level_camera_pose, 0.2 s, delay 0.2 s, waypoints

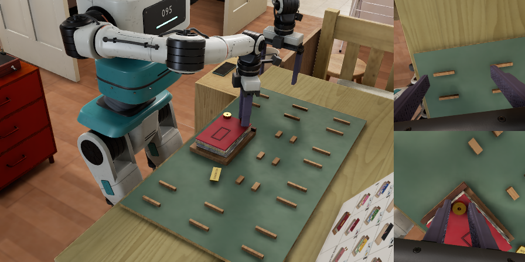R 160 768 1137, 0 100 0, 11 0 -99, 32. L 296 738 1369, 0 100 0, 84 0 -55, 117. Base. Camera 844, 1 58 81, 100 -1 0
R540692534500600500511500401032 L574685592500600500584500445117 B500500500

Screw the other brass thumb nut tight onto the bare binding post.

R540692534500600500559500420013 L574685592500600500584500446117
